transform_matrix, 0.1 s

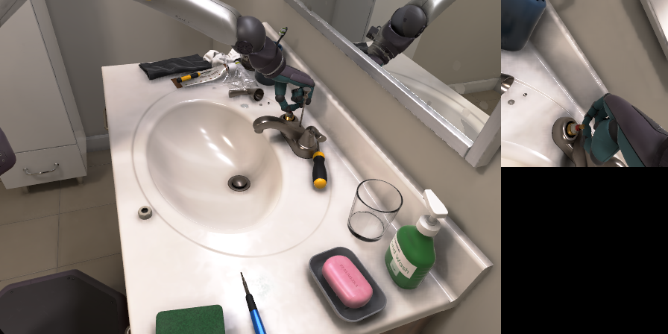R 600 -469 887, -10 -24 -97, 81 -58 6, 0, tips 14 42 104, 19 51 106, 6 45 63, -10 43 56, -22 42 51. Camera -144 -672 1390, 68 28 -67, 43 -90 6
matrix: 0.580 0.809 -0.096 0.600 0.777 -0.584 -0.236 -0.469 -0.247 0.062 -0.967 0.887; gripper: 0.000; thumb: 0.014 0.042 0.104; index: 0.019 0.051 0.106; middle: 0.006 0.045 0.063; ring: -0.010 0.043 0.056; little: -0.022 0.042 0.051

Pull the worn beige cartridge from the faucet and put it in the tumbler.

matrix: 0.587 0.807 -0.067 0.596 0.772 -0.582 -0.253 -0.457 -0.243 0.097 -0.965 0.887; thumb: 0.021 0.063 0.089; index: 0.024 0.029 0.089
